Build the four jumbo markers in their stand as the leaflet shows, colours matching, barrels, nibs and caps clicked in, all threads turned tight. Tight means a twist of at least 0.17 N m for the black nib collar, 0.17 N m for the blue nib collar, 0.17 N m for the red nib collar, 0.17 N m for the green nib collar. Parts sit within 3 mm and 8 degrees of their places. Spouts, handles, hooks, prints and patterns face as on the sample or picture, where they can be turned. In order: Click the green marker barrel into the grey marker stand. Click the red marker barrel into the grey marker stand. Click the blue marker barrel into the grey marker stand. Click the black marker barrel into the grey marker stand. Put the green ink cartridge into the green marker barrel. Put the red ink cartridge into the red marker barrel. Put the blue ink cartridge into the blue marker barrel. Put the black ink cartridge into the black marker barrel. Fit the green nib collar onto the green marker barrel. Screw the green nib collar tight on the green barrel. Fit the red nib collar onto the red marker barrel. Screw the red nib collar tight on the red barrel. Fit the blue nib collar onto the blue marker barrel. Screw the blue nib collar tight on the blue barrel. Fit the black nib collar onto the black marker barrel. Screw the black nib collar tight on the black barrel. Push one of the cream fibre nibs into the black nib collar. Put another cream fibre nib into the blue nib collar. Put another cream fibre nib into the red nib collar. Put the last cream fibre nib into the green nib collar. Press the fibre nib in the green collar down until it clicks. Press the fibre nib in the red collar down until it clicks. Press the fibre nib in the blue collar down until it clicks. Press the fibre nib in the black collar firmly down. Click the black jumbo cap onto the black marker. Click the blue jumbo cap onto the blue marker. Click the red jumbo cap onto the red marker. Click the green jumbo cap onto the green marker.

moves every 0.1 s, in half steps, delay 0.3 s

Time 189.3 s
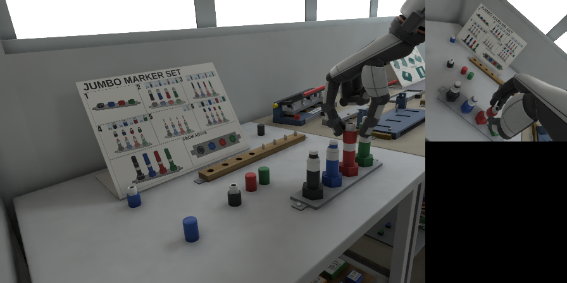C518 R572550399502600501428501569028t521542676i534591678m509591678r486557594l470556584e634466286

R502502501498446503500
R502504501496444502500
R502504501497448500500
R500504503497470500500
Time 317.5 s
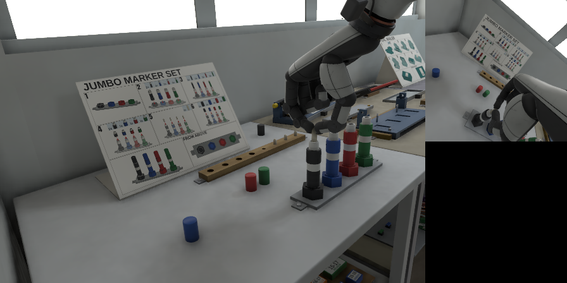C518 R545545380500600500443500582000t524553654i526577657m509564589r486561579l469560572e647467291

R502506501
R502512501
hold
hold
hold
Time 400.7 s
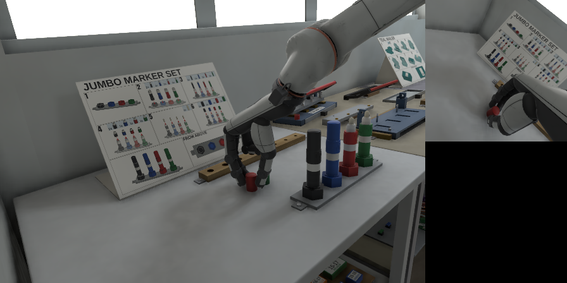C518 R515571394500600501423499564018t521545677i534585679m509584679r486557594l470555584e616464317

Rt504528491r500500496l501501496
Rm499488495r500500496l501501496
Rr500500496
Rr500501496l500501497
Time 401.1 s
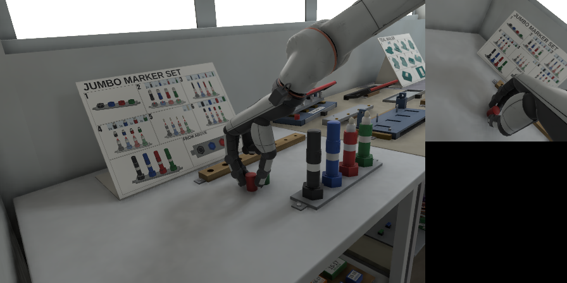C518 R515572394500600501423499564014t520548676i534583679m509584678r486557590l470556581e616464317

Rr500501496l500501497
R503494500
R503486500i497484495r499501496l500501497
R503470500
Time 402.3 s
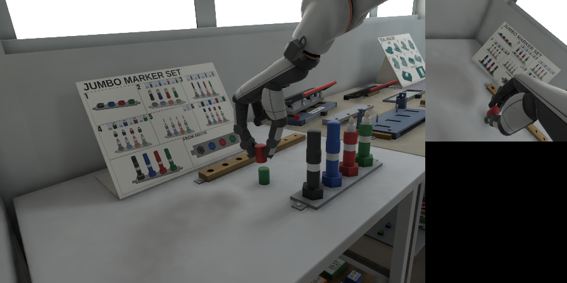C518 R525551396499600501423499564013t521548676i534583679m509584678r486561579l469560572e628463306

R603444513
R600450513
R596458512
R586470512
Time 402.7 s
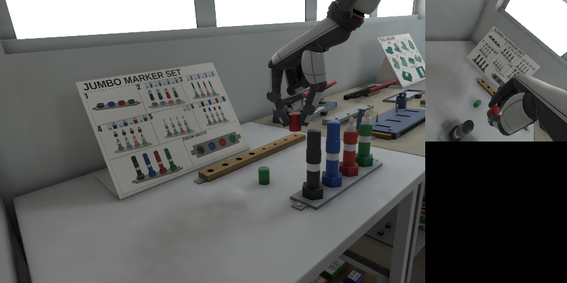C518 R546537398498600501423498564013t521549676i535582679m509584678r486561580l469560572e635464294

R572482511
R551498509
R528510503
R513512502
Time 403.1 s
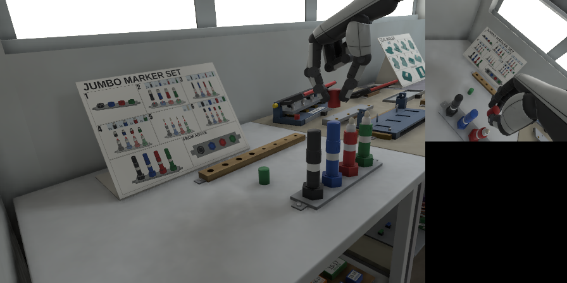C518 R566529401499600501423498564013t521549676i535582679m509584678r486561580l469560572e634466287

hold
Rt506536486i495480492
hold
hold
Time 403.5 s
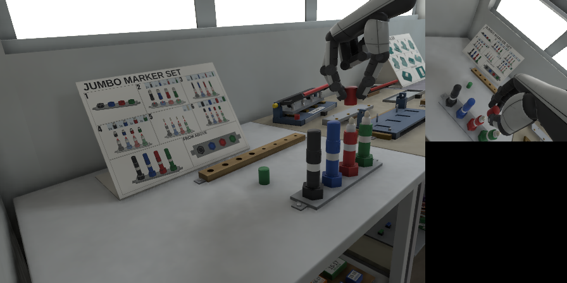C518 R571530401499600501423499564013t521549676i535582679m509584678r486561580l469560572e633466286

R501510498
R502520497499500502500
R502534494
R503542492500500503500
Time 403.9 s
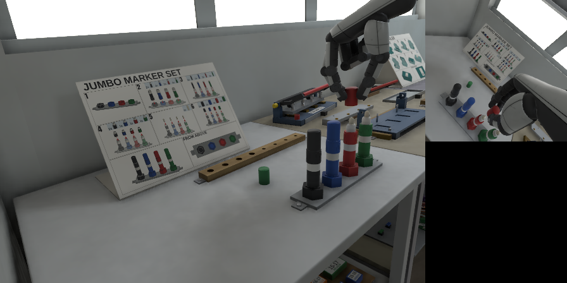C518 R571531401500600501423500564013t521549676i535582679m509584678r486561580l469560572e633466286

R502538494
R501526498
R500518500
R501512498
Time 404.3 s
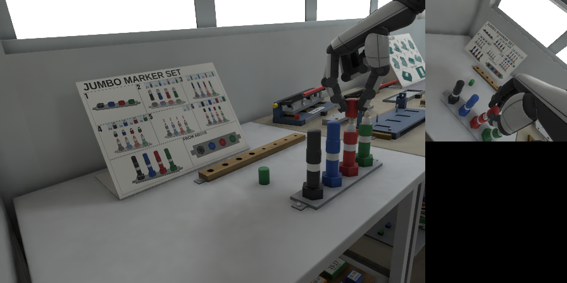C518 R571538400499600500423499564013t521549676i535582679m509584678r486561580l469560572e633466285

R503506500
hold
Ri495479491m499484492
hold
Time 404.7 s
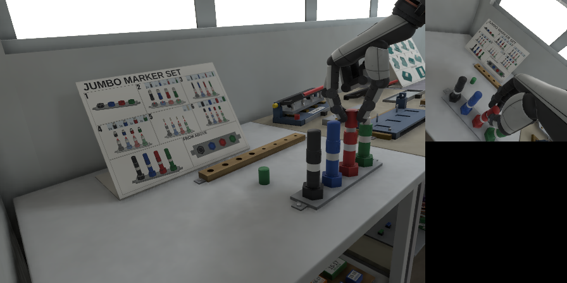C518 R572542400499600500423499564013t521549676i535582679m509584678r486561580l469560572e633466285

R500500500
R500508500
R501514498
R501518498
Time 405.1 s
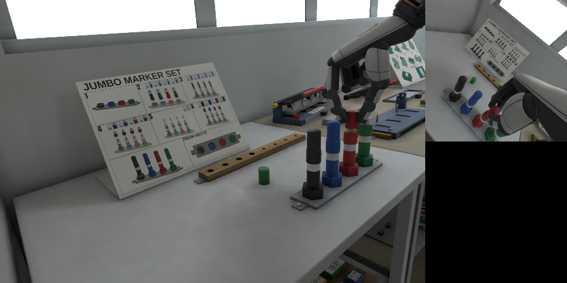C518 R572543400498600500423499564013t521549676i535582678m509584677r486561580l469560572e633466286

R503516500
R503522500
R503530500
R502534497t504537485i495482493
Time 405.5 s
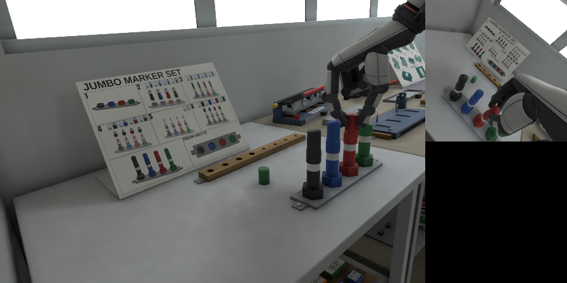C518 R572545400498600501423498564012t521549676i535582678m509583677r486561580l469560572e633466286

R502540497
R502540497
R502540497
R502540497496500499500
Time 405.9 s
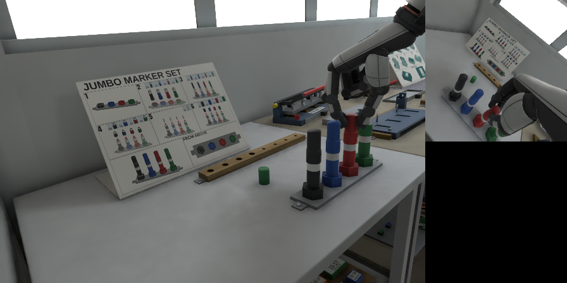C518 R572545400498600501424497564012t521549676i535582678m509584677r486561580l469560572e633466286

hold
hold
R501528498
R501516498
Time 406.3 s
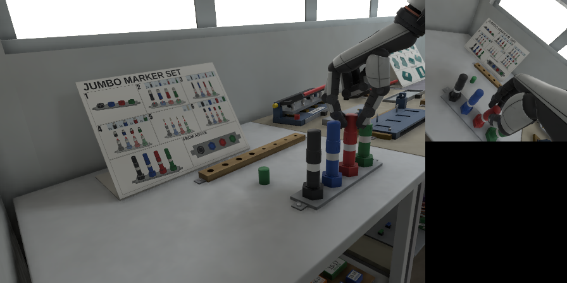C518 R572545400497600501424497565012t520549676i535582678m509584677r486561580l469560572e633466285

R500508500
R500502500
R500500500
hold
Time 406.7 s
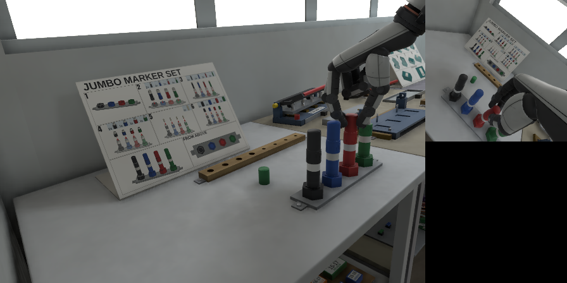C518 R572545400497600501424498565012t520549676i535582678m509584677r486561580l469560572e633466286

hold
Rt502519494i498490497m500491497
Rt500499500i500499500m500499500
Ri500501500m500501500
Rt500499500i499501500m500502500
Rt500499500i499502500m500502500
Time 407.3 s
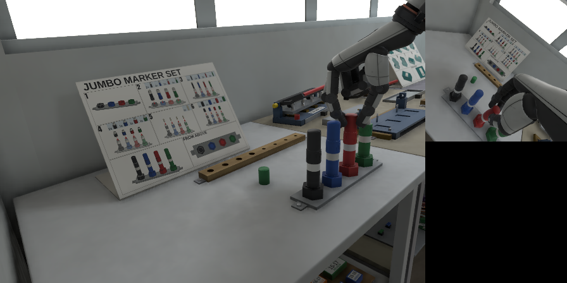C518 R571545400498600500424498565014t521549676i535583679m509585678r486561580l469560572e633466286

Rt500498500i500502500m500503500
Rt500492500i500510499m500509500r500500504l501497503
Rt501493500i499511499m500509500r500499506l500498504
Rt501496500i499506500m500504500r500495507l501497508
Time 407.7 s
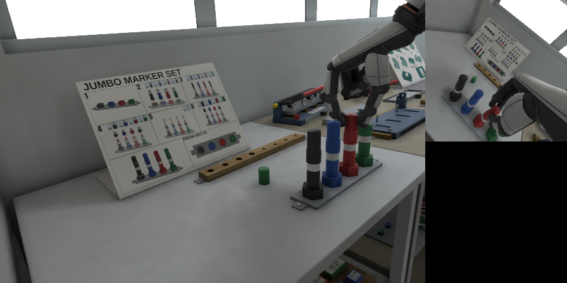C518 R571545400498600500424498565019t520546677i535585679m509587678r486561580l469560572e633466286

Ri499500500m500499500r500497507l500499505
Rr499501505
Ri500499500r500501505l501500502
Rr500500503l501500502
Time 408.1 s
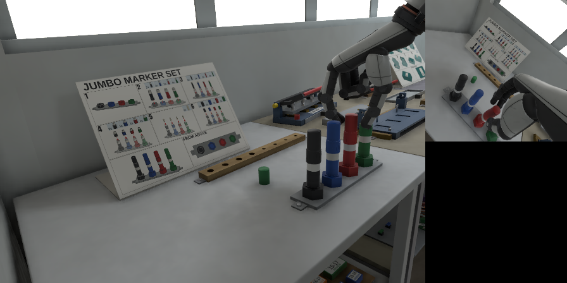C518 R571545400498600500424498564034t521539677i534595678m509595678r486557588l469556580e633466286

Rl501500502
Rr500499501l500500502
R500494500t500496500i500504500m500504500
R500484500l500499502
R497468500l501499501
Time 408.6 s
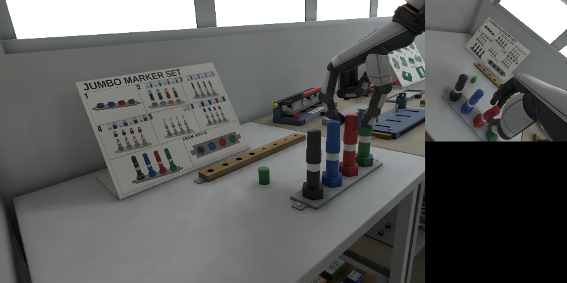C518 R571545400498600500424498564033t521539677i534594678m509594678r486557593l470556583e633466286

R490452500
R464456501500498500500
R427474500
R399496501500496497500
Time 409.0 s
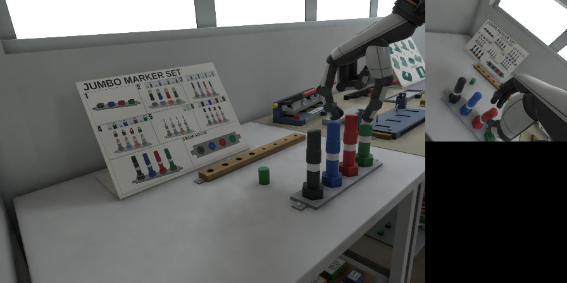C518 R571540400498600500424498565041t521535677i534598678m509597678r486557594l470555585e633466286

R390508500501494498500
R387518500502494501500
R392528501500496503500
R402548501500496503500
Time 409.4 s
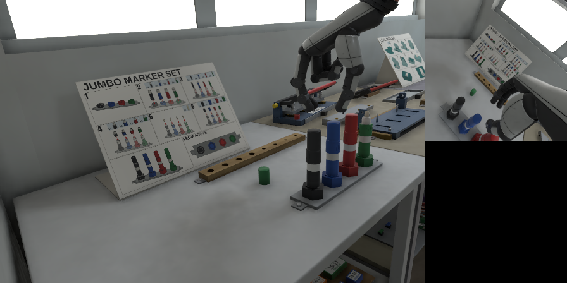C518 R551536400500600500422500562041t521535677i534598678m509597678r486557594l470555585e633464296

R416570499500494503500
R440578500
R466578499500498503500
R486564499502498504500
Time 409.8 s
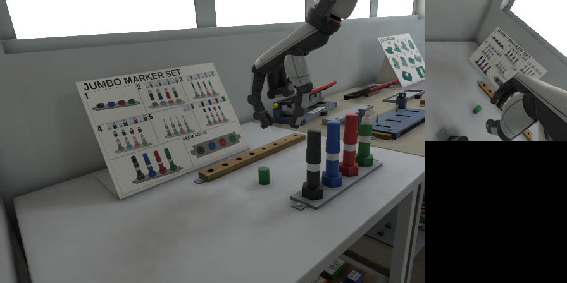C518 R531544401501600500420501560041t521535677i534598678m509597678r486557594l470555585e627463306

R498544499
R503522500502500501500
R503508500
hold
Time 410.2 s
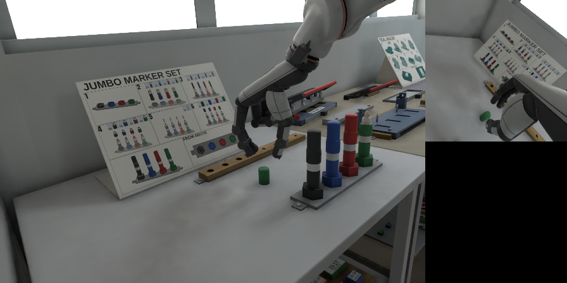C518 R523559401500600500418500558041t521535677i534598678m509597678r486557594l470555585e621463314

hold
R503510500
R503522500
R503534500
R503540500
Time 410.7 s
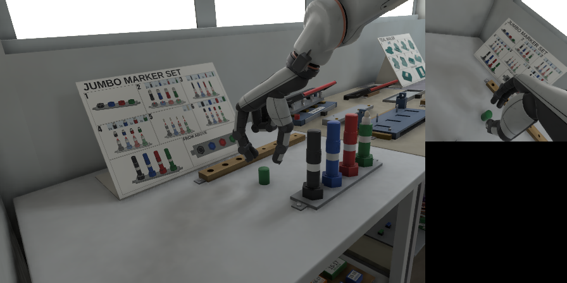C518 R523561401500600500418500558041t521535677i534598678m509597678r486557594l470555585e620463314

R501536498
R501524498
R503510500
R503502500
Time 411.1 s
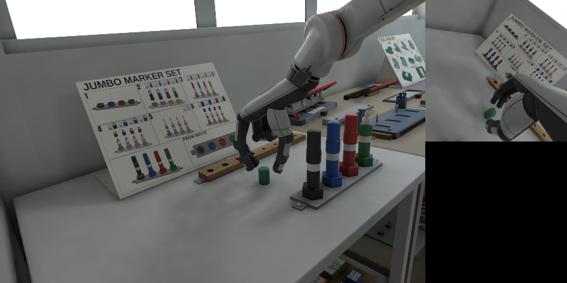C518 R523568401500600500418500558041t521535677i534598678m509597678r486557594l470555585e618464316

hold
hold
hold
Rt500504500i500497500m500498500
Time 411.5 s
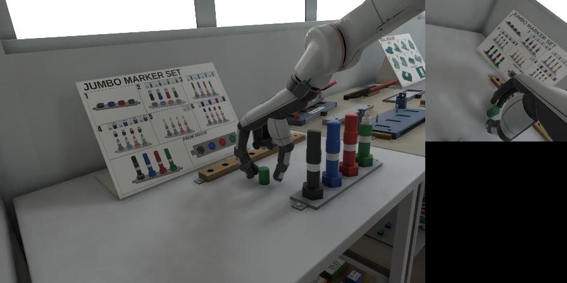C518 R523572401500600500418500558041t521535677i534598678m509597678r486557594l470555585e617464317

Rt500506500i500495500m500496500
Ri500495500m500496500
Rt500505500i500494500m500496500
Rt500504500i500495500m500496500
Rt500504500i500494500m500496500
Rt500504500i500494500m500496500
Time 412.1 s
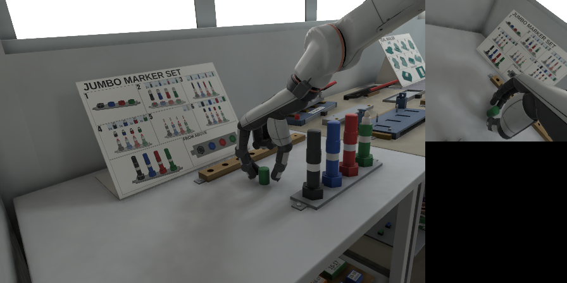C518 R523571401500600500418500558030t521541677i534592678m509593678r486557594l470555585e617464317

Rt500504500i500494500m500496500
Rt500499500i500499500m500496500
Rm500495500
Rm500495500
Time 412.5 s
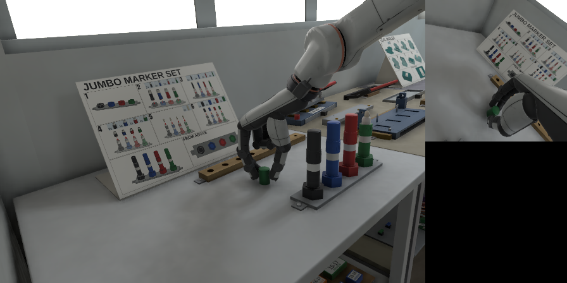C518 R523571401500600500418500558020t521545677i534586679m509588678r486557594l470555585e617464317

Rm500499500
Rt501515496i499492498m500496498r500501498l500501498
Rt502524493i498488496m500493496r500500496l501500496
Rt502520494i498490496r500500496l501501496
